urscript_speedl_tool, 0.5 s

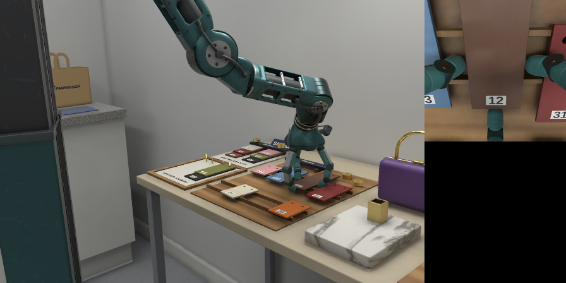R 219 369 1011, 0 100 0, 14 0 -99, 68, tips 0 -42 153, 37 21 152, -37 21 153. Base. Camera 1193, -1 24 97, 100 4 0

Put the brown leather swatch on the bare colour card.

speedl(in_tool([0.000, 0.000, 0.000, 0.00, 0.00, 0.00]), a=5)
rq_move(176)
set_thumb([0.000, 0.012, -0.003])
set_index([-0.016, -0.009, -0.004])
set_middle([0.015, -0.007, -0.003])
set_base([0.000, 0.000, 0.000])
